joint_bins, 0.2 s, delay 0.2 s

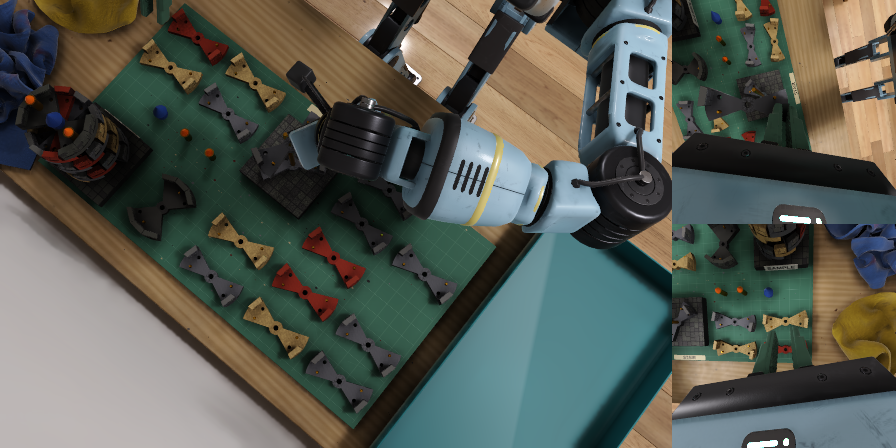R joints 137 69 -90 128 85 -81 -132, 481 -289 160, 42 9 -90, 20 -98 0, 18. L joints 139 30 -87 93 -55 84 -50, 478 49 229, -18 -39 -90, -90 44 -1, 7. Torso joints 346. Base. Camera 689 250 1080, -14 -12 -98, -63 77 -1

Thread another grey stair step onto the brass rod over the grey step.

128 127 128 128 128 128 129 43 126 128 127 131 126 125 130 0 128 128 128 128
